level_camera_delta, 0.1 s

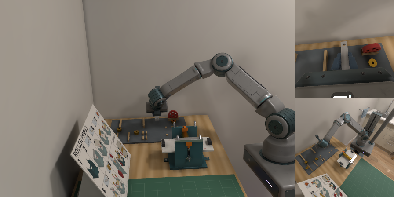R 22 690 1581, 0 71 70, 100 -1 1, 21. Base. Camera 753, -1 35 94, 100 4 0

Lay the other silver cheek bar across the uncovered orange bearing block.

R506449482500479500489 B500500500
